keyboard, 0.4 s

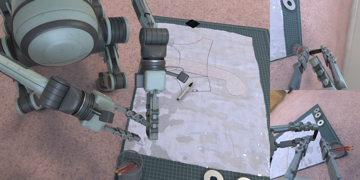R 17 601 336, 76 65 0, -50 60 -63, 34. L 56 601 336, 0 73 -68, 9 -68 -73, 40. Camera 850, 1 79 62, 100 -2 0

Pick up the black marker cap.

R> d17 f7 s6 k3 e5 l5 x34 L> x39
